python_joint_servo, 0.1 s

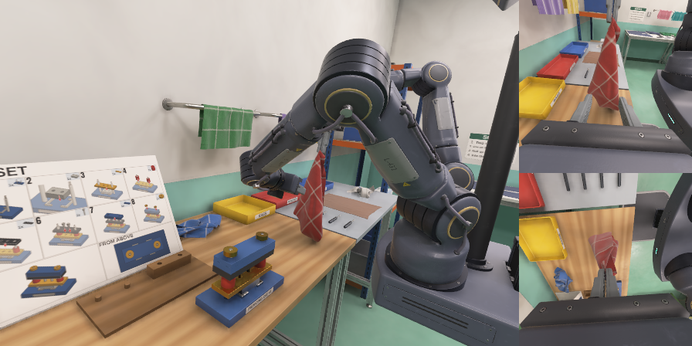R joints -29 21 1 88 -7 75 121, 424 -34 316, -1 21 -98, -100 -2 0, 2. L joints 54 37 47 108 25 57 -117, 422 135 205, 2 -93 -38, -100 -2 0, 49. Torso joints 513. Base. Camera 45 832 406, 58 -79 -20, -79 -60 9
right.servo_j([-0.504, 0.371, 0.016, 1.530, -0.130, 1.317, 2.110])
right.gripper.move(0.002)
left.servo_j([0.942, 0.643, 0.815, 1.881, 0.439, 1.003, -2.035])
left.gripper.move(0.049)
torso.move(0.513)
base.move(0.000, 0.000, 0.000)

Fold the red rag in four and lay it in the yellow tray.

right.gripper.move(0.000)
